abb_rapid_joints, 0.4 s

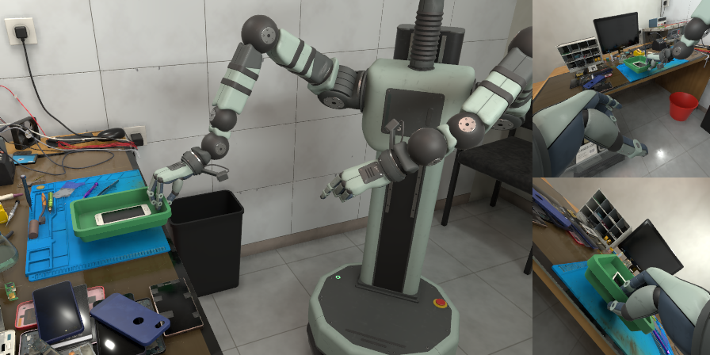R joints 137 31 -23 106 -2 40 -4, 535 -523 56, 39 -22 -89, 72 -53 45, 1, tips 13 29 104, 18 43 106, 4 42 103, -11 40 101. L joints 133 3 27 92 -27 -22 -2, 483 -95 160, -42 -45 -79, -73 69 0, 50, tips 13 3 105, 13 -82 106, 5 -37 62, -8 -34 55. Torso joints 595. Camera 1339 74 622, -83 -33 -45, -38 93 1
T_ROB_R: MoveAbsJ [137.0,31.1,-22.7,105.7,-2.1,40.4,-4.4], vmax, fine, tool0;
T_ROB_R: g_MoveTo 1.2;
T_ROB_R: Set_thumb [12.8,28.7,104.5];
T_ROB_R: Set_index [18.4,43.1,105.8];
T_ROB_R: Set_middle [3.8,41.9,102.9];
T_ROB_R: Set_ring [-11.0,39.7,101.3];
T_ROB_L: MoveAbsJ [133.1,3.2,26.9,91.9,-27.3,-21.5,-1.9], vmax, fine, tool0;
T_ROB_L: g_MoveTo 49.9;
T_ROB_L: Set_thumb [13.0,3.2,104.7];
T_ROB_L: Set_index [12.7,-81.7,105.6];
T_ROB_L: Set_middle [5.0,-37.0,62.3];
T_ROB_L: Set_ring [-8.4,-33.7,55.4];
Set_torso [594.6];

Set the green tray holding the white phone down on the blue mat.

T_ROB_R: MoveAbsJ [130.6,32.9,-20.1,103.4,-1.4,44.4,-3.1], vmax, fine, tool0;
T_ROB_R: g_MoveTo 0.0;
T_ROB_R: Set_thumb [12.5,45.5,98.3];
T_ROB_R: Set_index [16.4,35.1,102.8];
T_ROB_R: Set_middle [4.1,40.1,101.6];
T_ROB_R: Set_ring [-10.2,36.9,99.8];
T_ROB_L: MoveAbsJ [133.1,3.3,26.9,92.0,-27.3,-21.5,-2.0], vmax, fine, tool0;
T_ROB_L: g_MoveTo 50.1;
T_ROB_L: Set_thumb [13.1,2.7,104.6];
T_ROB_L: Set_index [12.6,-82.2,105.4];
T_ROB_L: Set_middle [5.0,-37.0,62.4];
T_ROB_L: Set_ring [-8.4,-33.7,55.5];
